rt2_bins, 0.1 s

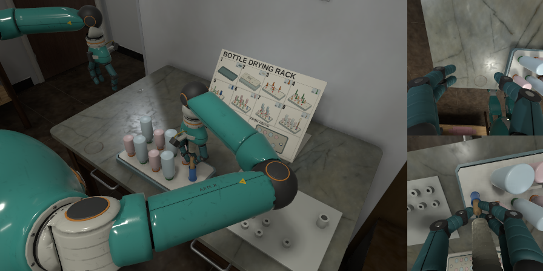R 473 -130 881, 2 4 -100, 12 99 4, 4, tips 0 -10 145, 12 13 146, -12 8 146. L 522 312 963, 1 1 -100, 0 -100 -1, 69, tips 0 44 146, 12 -43 146, -12 -43 147. Base. Camera -6 -512 1508, 61 44 -66, 60 -80 1

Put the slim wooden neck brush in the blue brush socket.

0 128 128 127 128 128 128 255 128 128 128 128 128 128 128 128 128 128 128 128 128 128 128 113 128 128 128 128 128 128 128 128 128 128 128 128
